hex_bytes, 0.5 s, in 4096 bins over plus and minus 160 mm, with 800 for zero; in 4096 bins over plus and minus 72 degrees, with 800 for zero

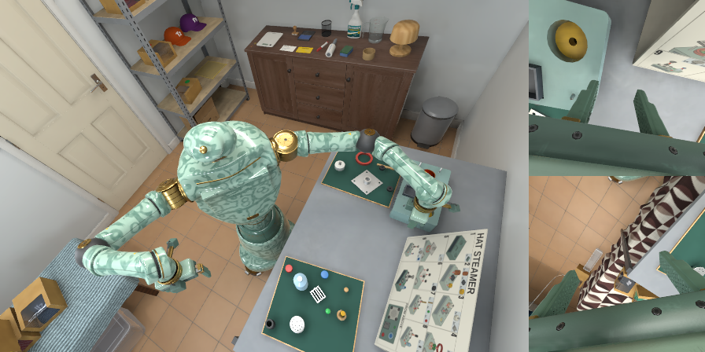R -398 790 161, 0 100 0, 94 0 35, 110. L 385 958 384, 0 100 1, -51 1 -86, 49. Base. Camera 1072, -16 81 56, 98 19 0

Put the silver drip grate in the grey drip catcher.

800800800800800800000541D4084E8048098CB9E8800800800
